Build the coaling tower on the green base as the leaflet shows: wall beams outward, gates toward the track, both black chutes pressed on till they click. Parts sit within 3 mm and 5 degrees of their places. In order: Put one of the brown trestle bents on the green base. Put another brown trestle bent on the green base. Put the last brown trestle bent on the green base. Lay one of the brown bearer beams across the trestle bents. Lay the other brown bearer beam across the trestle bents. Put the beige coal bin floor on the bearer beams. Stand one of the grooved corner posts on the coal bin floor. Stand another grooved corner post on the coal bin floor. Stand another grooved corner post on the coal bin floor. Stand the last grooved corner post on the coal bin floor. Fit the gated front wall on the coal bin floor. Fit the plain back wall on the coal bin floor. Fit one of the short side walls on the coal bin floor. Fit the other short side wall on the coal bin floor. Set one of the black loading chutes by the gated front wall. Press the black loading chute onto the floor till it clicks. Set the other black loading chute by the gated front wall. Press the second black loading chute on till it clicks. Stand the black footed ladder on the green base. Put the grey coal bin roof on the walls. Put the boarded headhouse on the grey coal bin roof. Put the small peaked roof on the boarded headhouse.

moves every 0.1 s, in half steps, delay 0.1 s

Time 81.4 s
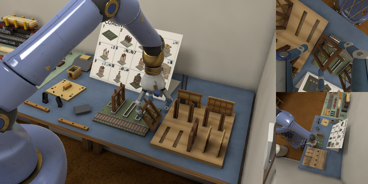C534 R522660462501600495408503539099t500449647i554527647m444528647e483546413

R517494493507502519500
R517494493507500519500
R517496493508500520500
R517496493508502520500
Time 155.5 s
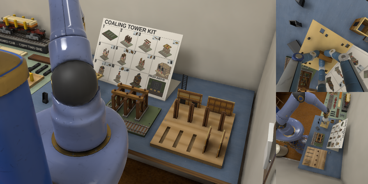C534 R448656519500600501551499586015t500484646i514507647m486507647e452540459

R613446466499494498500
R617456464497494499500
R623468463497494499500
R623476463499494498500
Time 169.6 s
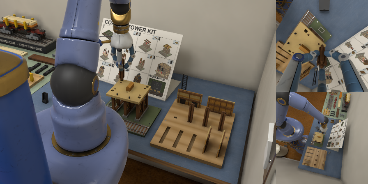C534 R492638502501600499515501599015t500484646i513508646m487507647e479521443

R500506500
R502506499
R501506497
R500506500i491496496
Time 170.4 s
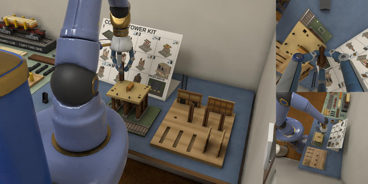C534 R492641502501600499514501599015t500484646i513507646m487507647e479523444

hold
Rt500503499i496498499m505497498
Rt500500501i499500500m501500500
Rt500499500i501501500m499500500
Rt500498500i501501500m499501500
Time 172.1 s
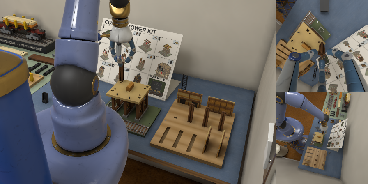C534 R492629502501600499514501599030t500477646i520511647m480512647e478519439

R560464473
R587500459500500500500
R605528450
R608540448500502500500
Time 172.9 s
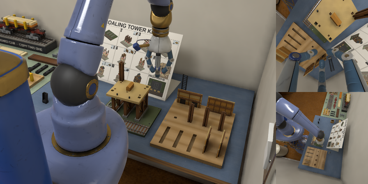C534 R530635483501600499515501599030t500477646i520511647m480512647e492518433

R601546452502502499500
R599546453
R585540460
R567532469
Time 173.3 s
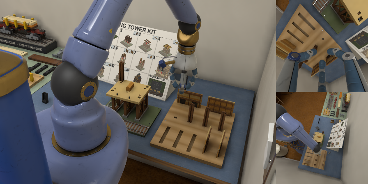C534 R552645472500600500516500599034t500475646i522512647m479513647e506524433

R543522480
R525512487
R512506494
hold
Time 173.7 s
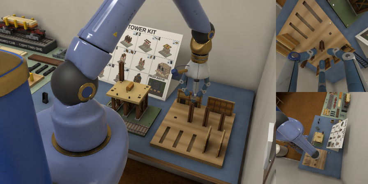C534 R561649467500600500516500599034t500475646i522512647m479513647e513529432

hold
hold
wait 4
R500516500
R498534501499500503500
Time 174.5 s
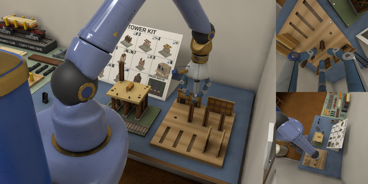C534 R561649467501600500516499599034t500475646i522512647m479513647e514529432

R499550503
R501558502
R500556500
R499546498
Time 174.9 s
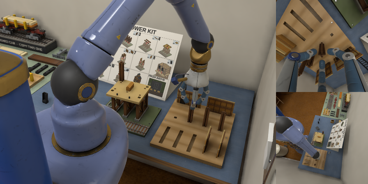C534 R561660468499600500516500599034t500475646i522512647m479513647e518535436

R499532498
R500520500
hold
R500502500
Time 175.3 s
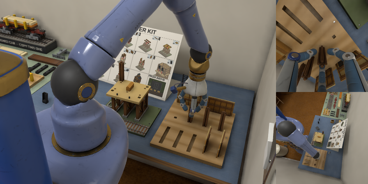C534 R561668468499600500516500599034t500475646i522512647m479513647e521540438

Rt500502500i497498500m503498500
Rt500505500i495497500m505497500
hold
Rt500505500i495497499m505497499
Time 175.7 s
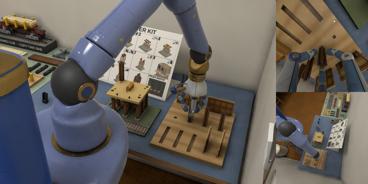C534 R561668468500600500516500599027t500478646i519511647m482511647e521540438

Rt500505500i495497499m505497499
Rt500505500i495498500m505497500
Rt500505500i496498500m504497500
Rt500501499i499499499m501499499
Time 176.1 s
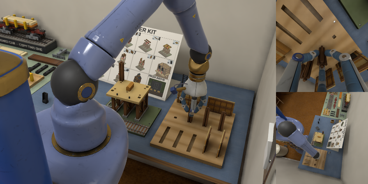C534 R561668468500600500516500599017t500483647i515508647m486508647e521540438

Rt500504498i495497497m506496496
Rt500506496i492495495m509495494
R500498500t500506497i492496496
R500488500m507496496
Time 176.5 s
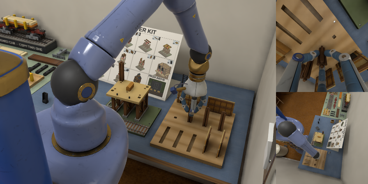C534 R561668468500600500516500599015t500484646i514507646m487508646e521540438

R500476500
R499476498
R500484500
R502492499
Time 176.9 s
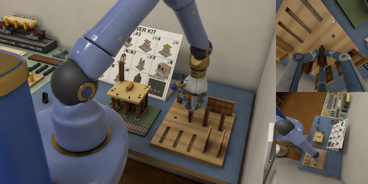C534 R560664468500600500516500599015t500484646i514507646m487508646e520538437

hold
hold
hold
R488488499
R473472496
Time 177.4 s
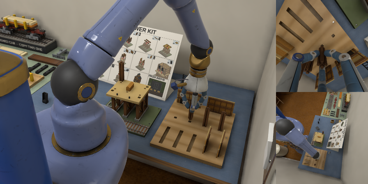C534 R561663467500600500516500599015t500484646i514507646m487508646e519537437

R453454493
R433440492
R414430495
R404428498
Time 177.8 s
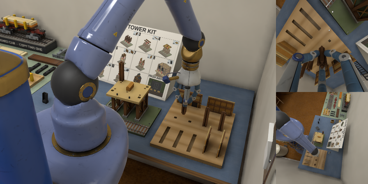C534 R551654467500600500516500599015t500484646i514507646m487508646e511528433

R396434505
R392442509497500504500
R388450514
R386458519
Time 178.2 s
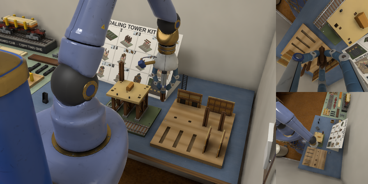C534 R529639468500600500516500599015t500484646i514507646m487508646e493515426

R383470527
R383484534
R387498539499500503500
R397508540
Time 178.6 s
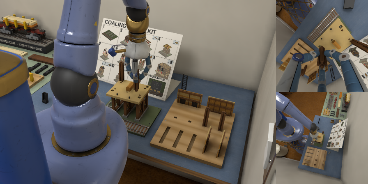C534 R504633474500600500516500599015t500484646i514507646m487508646e481511422

R420516537
R443518530
R467514519
R483510511
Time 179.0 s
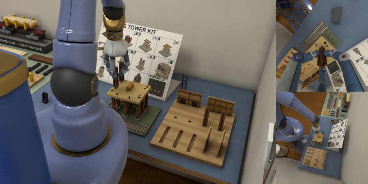C534 R486636482499600499516501599015t500484646i514507646m487508646e476513428

R491506505501500502500
hold
hold
R502498499
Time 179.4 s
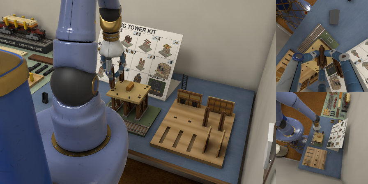C534 R483637484499600500516500599015t500484646i514507646m487508646e476513430

hold
hold
hold
R500502500
R500506500499500503500t500505498i492497496m507495497
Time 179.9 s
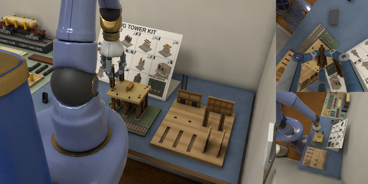C534 R483637484498600500516500599015t500484646i514507646m487508646e476513430

R502508499
R502508499
R501508497
R500508500
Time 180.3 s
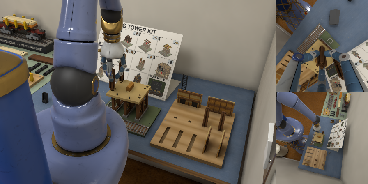C534 R483639483497600499516501599015t500484646i513508645m486508646e477514431

R500508500
R500508500
R500498500
Ri495497498
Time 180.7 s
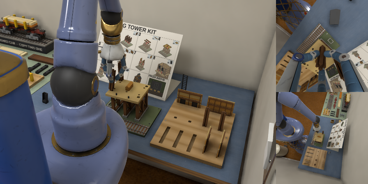C534 R483640483497600500516501599015t500484646i512508645m486507646e477515432

R500500500m509496495
hold
hold
hold
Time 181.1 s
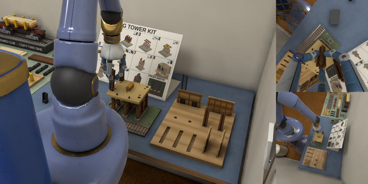C534 R483640483497600500516501599015t500484646i513507645m486508646e477514432

Rt500504498i495498498m507496497
Rt500503499i496499499m506497498
R500498500499500498500
R500494500498500496500m506497497
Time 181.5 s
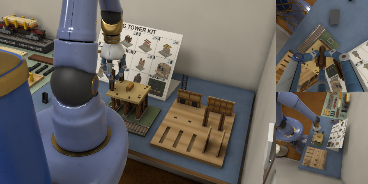C534 R483639483497600499516501599015t500484646i513508646m486508647e477514432

R500494500499498494500
R498496501499498494500
R498498501498498492500
R500498500498496492500
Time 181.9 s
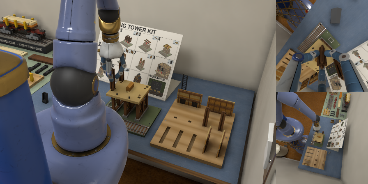C534 R483638484502600498515501599016t500484646i513508646m486508646e475514431

R500498500499498494500i495497498m507497497
R499498498499498494500t500504498
hold
R500500500i495497497m507496496
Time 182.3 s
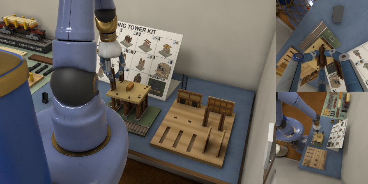C534 R484638483507600497513502599015t500484646i514508646m487508646e473514432

hold
R500500500
hold
hold
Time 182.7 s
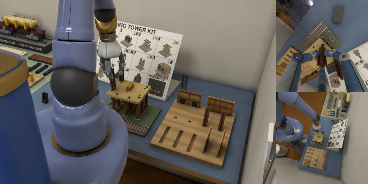C534 R484638483507600497513502599015t500484646i514507646m487508646e473514432

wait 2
R500500500499502503500i494499498
R500500500500502504500m506495497
R500500500500502504500t500505498i493498497
R498500501500504504500
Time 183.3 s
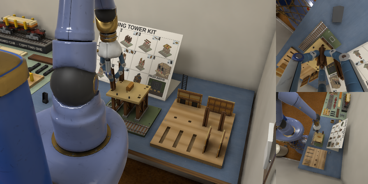C534 R484638483505600497514502599015t500484646i514508646m487508646e474514432

R498500501502504504500m507496496
R500500500502502504500m508496496
R500500500500502504500
R500502500500502504500
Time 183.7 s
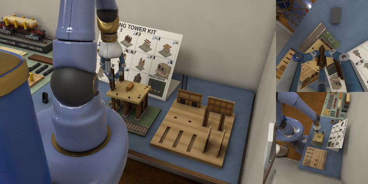C534 R483638484502600498516502599015t500484646i513508646m487508646e475514432

R500502500502502504500
R500504500501502502500
R500506500
R500506500
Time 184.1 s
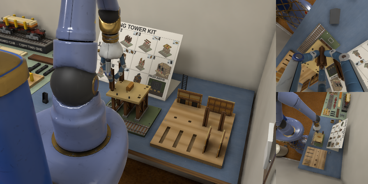C534 R483639484500600498518502598015t500484646i513508646m487508646e476514432

R500506500
R500508500
R500510500
hold
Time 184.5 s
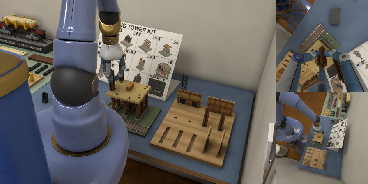C534 R483641484500600498518502598015t500484646i513508646m487508646e476515433

R500502500
R500502500
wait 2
Rt500503499i496498499m505497498
Rt500501500i499500500m501499500
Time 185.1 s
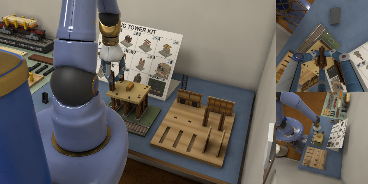C534 R483642484500600498518502598016t500484646i514508646m486508646e476515434

Rt500499500i501500500m499500500
Rt500498500i501501500m499501500
Rt500498500i502501500m498501500
Rt500497500i503502500m498502500
Rt500496500i503502500m497502500
Ri503502500m497502500
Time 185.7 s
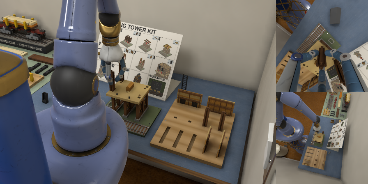C534 R483642484500600498518502598021t500481646i516509646m484509646e476516434

Ri503502500m497501500
Rt500499500m498501500
R500492500t500499500
R500478500i501501501
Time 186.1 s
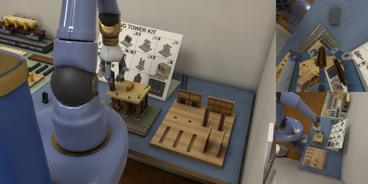C534 R483642484500600498518502598028t500478646i519511646m481511646e476516434

R500458500
R500434500
R511426499
R536436495
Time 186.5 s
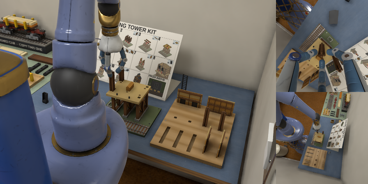C534 R483631484500600499518501598029t500477646i520512647m481511646e475512427

R564458489
R595492482
R615518478
R620532475500500500500
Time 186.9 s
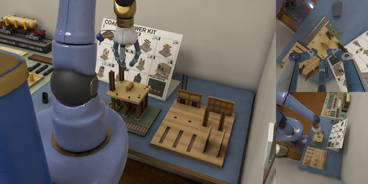C534 R499624480499600498518502598029t500477646i520512647m481511646e477510421

R619536474502498499500
R618538475
R616540476502498499500
R618540475
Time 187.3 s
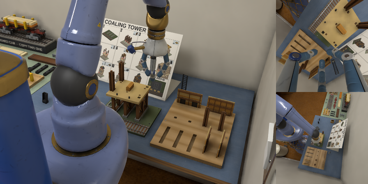C534 R525633474499600499517501599029t500477646i520512647m481511646e488514426

R618540472t500498500i502501500m498501500
R617542473501500497500
R615542474
R612540473
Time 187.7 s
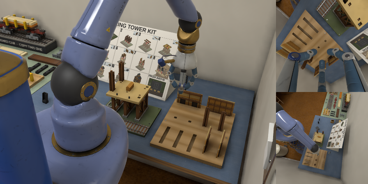C534 R551642468499600499516501599033t500476646i521512647m479512646e504522430

R602536474
R580528481
R556520486
R534514491
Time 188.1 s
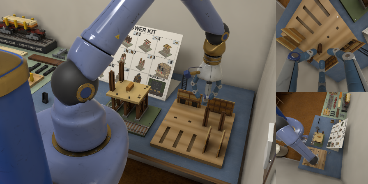C534 R571649462499600499516501599034t500475646i522513647m479512646e518531431

R516508496
R506502499
R503500501502500499500
hold
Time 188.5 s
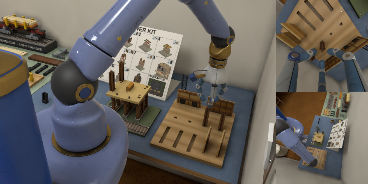C534 R574650461499600500516500599034t500475646i522513647m479512646e521534430

hold
hold
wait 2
R498514501
R496532502499500498500
